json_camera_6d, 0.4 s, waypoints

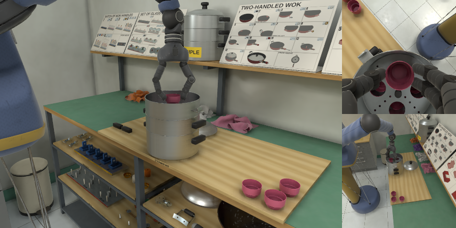R 8 -71 933, 0 100 9, -100 1 -2, 48, tips 0 -36 177, 15 34 178, -15 34 178. Camera 473, 0 -95 -31
{"arm": {"position": [0.008, -0.071, 0.933], "rotation": [0.022, 0.094, -0.995, -1.000, 0.006, -0.021], "gripper": 0.048, "thumb": [0.000, -0.036, 0.177], "index": [0.015, 0.034, 0.178], "middle": [-0.015, 0.034, 0.178]}}

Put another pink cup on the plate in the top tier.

{"arm": {"position": [0.007, -0.029, 0.947], "rotation": [0.022, 0.096, -0.995, -1.000, 0.005, -0.022], "gripper": 0.044, "thumb": [0.000, -0.034, 0.177], "index": [0.015, 0.033, 0.178], "middle": [-0.015, 0.033, 0.178]}}
